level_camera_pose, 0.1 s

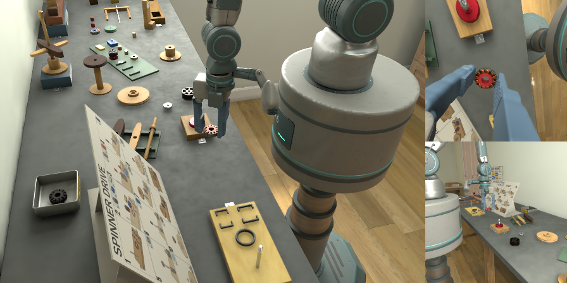R 26 605 776, 1 100 -1, 96 -1 -27, 39. Base. Camera 704, 1 64 77, 100 -2 0
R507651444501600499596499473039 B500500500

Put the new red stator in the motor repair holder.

R502651457501600501591500458000
